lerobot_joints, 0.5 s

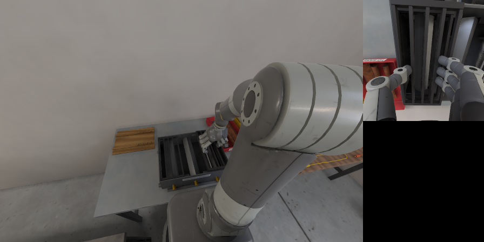R joints 9 2 -12 135 -10 51 -126, 387 -113 151, 0 4 -100, 1 100 4, 61, tips 0 -41 175, 30 43 178, 0 43 178, -30 43 178. Torso joints 741. Base. Camera 19 142 788, 68 -12 -72, -18 -98 0
{"j1.pos": 8.8, "j2.pos": 2.0, "j3.pos": -12.0, "j4.pos": 135.0, "j5.pos": -10.0, "j6.pos": 51.3, "j7.pos": -126.2, "grip.pos": 40, "thumb_x.pos": 0.0, "thumb_y.pos": -40.9, "thumb_z.pos": 174.8, "index_x.pos": 30.3, "index_y.pos": 43.0, "index_z.pos": 177.8, "middle_x.pos": 0.0, "middle_y.pos": 43.2, "middle_z.pos": 177.9, "ring_x.pos": -30.3, "ring_y.pos": 43.5, "ring_z.pos": 178.0, "t1.pos": 741.2, "forward.pos": 0.0, "left.pos": 0.0, "turn_left.pos": 0.0}

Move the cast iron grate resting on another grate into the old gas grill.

{"j1.pos": 5.4, "j2.pos": -1.8, "j3.pos": -8.6, "j4.pos": 135.8, "j5.pos": -11.9, "j6.pos": 54.4, "j7.pos": -119.6, "grip.pos": 30, "thumb_x.pos": 0.0, "thumb_y.pos": -11.6, "thumb_z.pos": 166.5, "index_x.pos": 30.3, "index_y.pos": 27.1, "index_z.pos": 174.8, "middle_x.pos": 0.0, "middle_y.pos": 27.2, "middle_z.pos": 175.0, "ring_x.pos": -30.3, "ring_y.pos": 27.6, "ring_z.pos": 174.7, "t1.pos": 741.5, "forward.pos": -0.1, "left.pos": 0.0, "turn_left.pos": 0.0}
